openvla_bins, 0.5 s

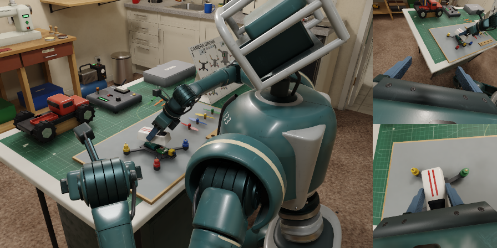R -118 34 1138, -54 60 59, 39 -44 81, 52. L -171 110 634, -28 14 95, 94 -14 30, 110. Base. Camera 674, 1 -87 -48

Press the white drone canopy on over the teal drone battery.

133 136 129 129 167 149 97 128 128 128 128 128 128 255 128 128 128
